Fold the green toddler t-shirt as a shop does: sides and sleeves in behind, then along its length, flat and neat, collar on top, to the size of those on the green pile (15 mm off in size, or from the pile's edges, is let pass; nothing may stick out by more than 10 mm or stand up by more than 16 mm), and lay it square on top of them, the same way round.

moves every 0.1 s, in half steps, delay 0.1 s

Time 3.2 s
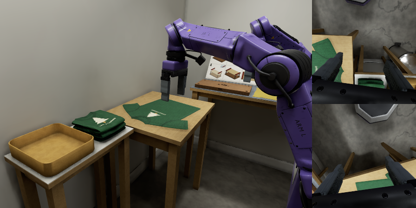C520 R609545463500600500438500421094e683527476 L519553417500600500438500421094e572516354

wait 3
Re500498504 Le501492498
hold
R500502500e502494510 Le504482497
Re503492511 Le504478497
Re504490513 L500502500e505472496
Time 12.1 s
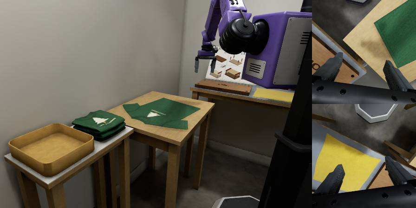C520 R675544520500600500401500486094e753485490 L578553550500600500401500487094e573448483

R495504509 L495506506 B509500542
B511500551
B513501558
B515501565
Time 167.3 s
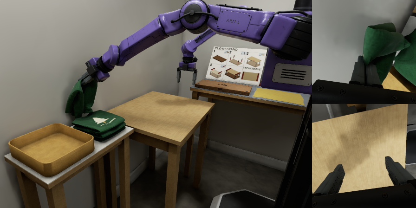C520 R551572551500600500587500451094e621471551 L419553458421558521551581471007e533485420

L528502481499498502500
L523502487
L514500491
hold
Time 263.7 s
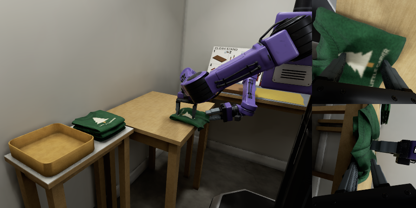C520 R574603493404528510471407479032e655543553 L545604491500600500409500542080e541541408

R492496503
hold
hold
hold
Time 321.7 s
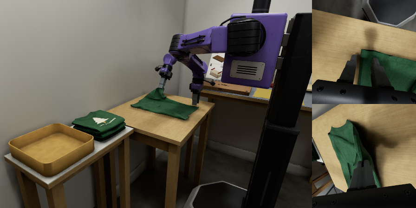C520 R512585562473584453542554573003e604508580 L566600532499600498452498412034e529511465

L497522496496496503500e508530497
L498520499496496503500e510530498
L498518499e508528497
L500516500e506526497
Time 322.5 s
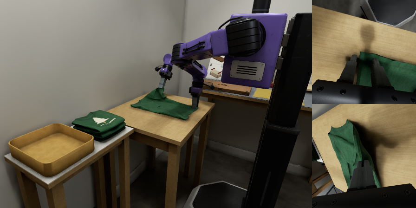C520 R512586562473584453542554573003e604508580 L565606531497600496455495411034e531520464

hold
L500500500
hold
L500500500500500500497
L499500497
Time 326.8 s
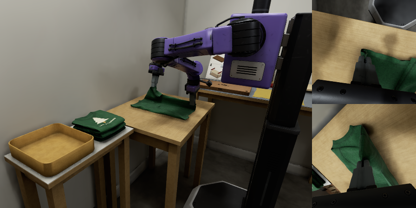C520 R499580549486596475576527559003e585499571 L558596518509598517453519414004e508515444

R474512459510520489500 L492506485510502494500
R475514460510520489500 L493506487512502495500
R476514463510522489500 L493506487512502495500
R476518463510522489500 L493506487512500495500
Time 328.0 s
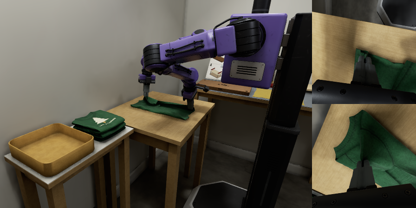C520 R488591532496600494596505529003e566504550 L555600513518593532454537419004e502520429

R488540480507520495500 L497512494506500497500
R490538484506518497500 L497512496
R492532489505514498500 L499510497504500497500
R495524493505512498500
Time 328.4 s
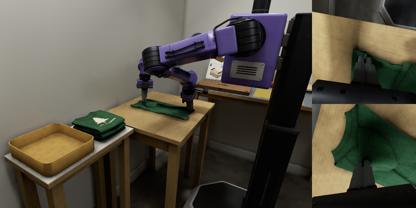C520 R486598529499600498598501518003e562509542 L555602512520591536455541421004e501522426

R497514496
hold
hold
hold
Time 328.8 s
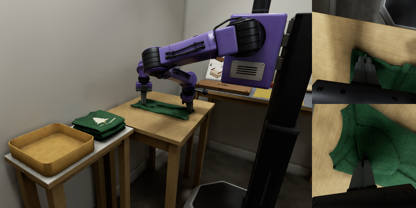C520 R485601528500600500599500513003e561512538 L554603512521591537456542421004e501523425

hold
R504498502 L499500497502500501500e500506491
R506494505500498500500 L497500496503500499500e500508487
R510490512 L497500494505500498500
R511492514498496499500 L497498492506500497500
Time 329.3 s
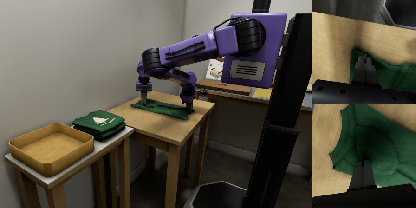C520 R485600529500600501599500513003e561511539 L554603511521590537456543421004e501523424

R509498514 L497500489509500496500
R508506511 L496502491510500494500
R505512507500500500500 L496504491509500496500
R503514504 L497504494507500495500
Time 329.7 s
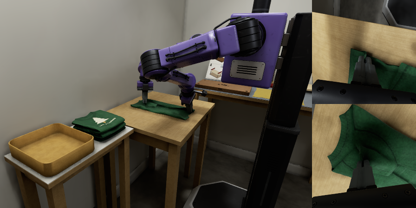C520 R487600531500600500599500515003e562510541 L554603510523588541457547423004e501524420

R502512501
L499502497
R500502500
hold
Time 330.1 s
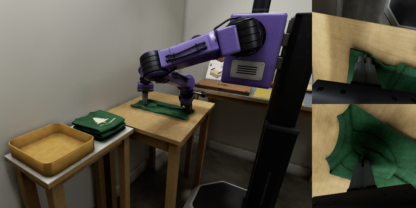C520 R487602531500600500599500515003e562511541 L553603509525587543458550424004e500525418

hold
R502492501500498500500
R502484501500496500500
R504472505500494500500
R505462507500492500500
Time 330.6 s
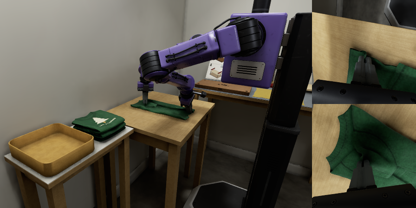C520 R487600531500600500599500516003e563510542 L553603509525587543458550424004e500525417

R509454514497488501500
R511450517497486501500
R516450522494482503500
R519450528493480505500
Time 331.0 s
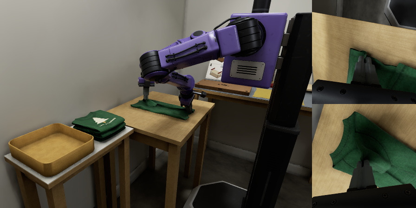C520 R489594533499600499598501522003e564505546 L553603509525587543458550424004e500525417

R523452534490478506500
R525456540490478506500
R527464543489478508500
R530470547489478508500
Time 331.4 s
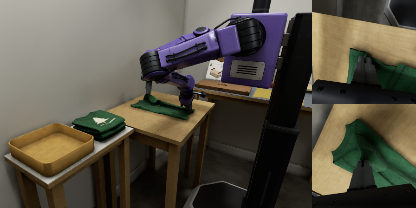C520 R492586539496600494594506533003e569500555 L553603509525587543458550424004e500525417

R533478553489478508500
R536482557489476508500
R537484559488476510500
R536486557488478510500
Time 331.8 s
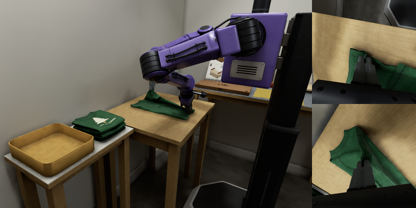C520 R497583547492599488589512544003e577497564 L553603509525587543458550424004e500525417

R528490546491480509500
R518494530495484506500
R503500506499494502500
R491508486504504497500
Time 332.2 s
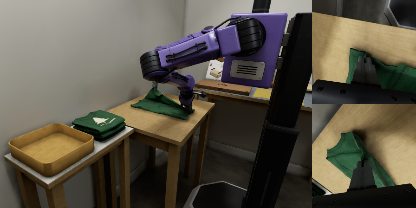C520 R502581553489598482583519552003e585497571 L553603509525587543458550424004e500525417

R480514465508514493500e460496468
R471520451509518491500
R464522443511518492500
R465526441511518492500
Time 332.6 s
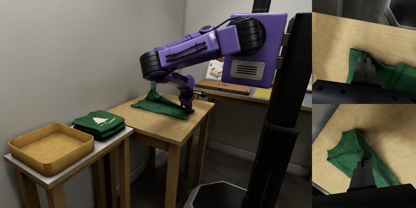C520 R498583548492599486587514547003e581497567 L553603509525587543458550424004e500525417

R468528445511520492500
R469530450511522492500
R473536457513526493500
R475540460513526493500
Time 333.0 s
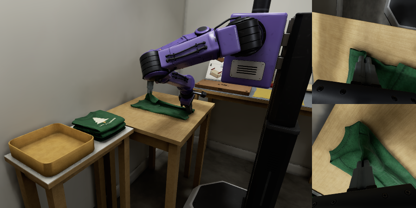C520 R493588540496600492592507538003e572499559 L553603509525587543458550424004e500525417

R478544464513526493500
R479546467510526494500
R482546473507524495500
R486544479504522497500
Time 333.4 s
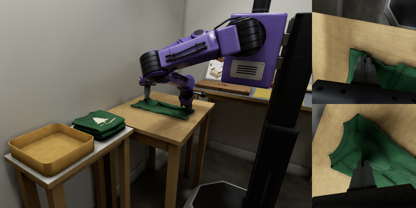C520 R489595535499600499597501525003e566504549 L553603509525587543458550424004e500525417

R489538486503516499500
R492530489500512500500
hold
hold
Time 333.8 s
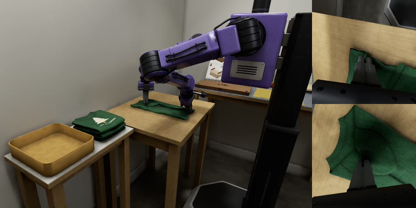C520 R488601532500600500599500516003e563509543 L553603509525587543458550424004e500525417

hold
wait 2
R503494499
R504488500
R506476501500498500500
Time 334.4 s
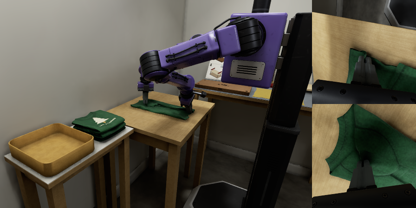C520 R488601532500600500599500515003e563510542 L553603509525587543458550424004e500525417

R508468502
R510462503500496500500
R510460503500496500500
R508466502500496500500
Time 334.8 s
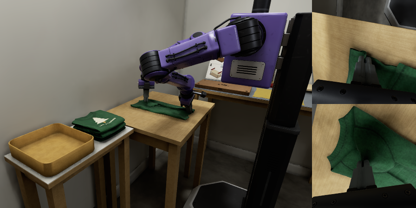C520 R489597532500600500599500516003e564506545 L553603509525587543458550424004e500525417

R506474501
R504484500
hold
R502496501
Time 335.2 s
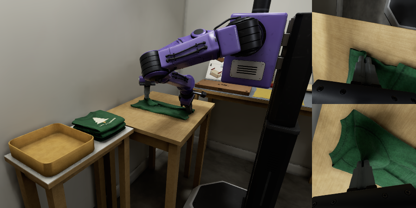C520 R490592532500600500598500518003e565503548 L553603509525587543458550424004e500525417

hold
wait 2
R501494503500498500500
R501490507499494502500
R502482514496490503500
